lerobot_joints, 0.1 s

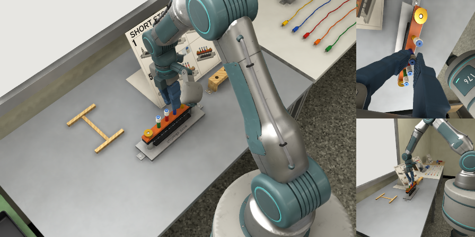R joints 7 39 107 -4 47 -100, 503 -72 140, -23 -2 -97, -97 -9 23, 13. Torso joints 276. Camera -98 416 1187, 43 -36 -82, -64 -77 0
{"j1.pos": 7.2, "j2.pos": 39.1, "j3.pos": 106.7, "j4.pos": -3.6, "j5.pos": 47.0, "j6.pos": -99.9, "grip.pos": 15, "t1.pos": 275.8}

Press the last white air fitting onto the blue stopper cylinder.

{"j1.pos": 7.2, "j2.pos": 39.2, "j3.pos": 107.0, "j4.pos": -3.7, "j5.pos": 46.7, "j6.pos": -99.8, "grip.pos": 0, "t1.pos": 275.8}
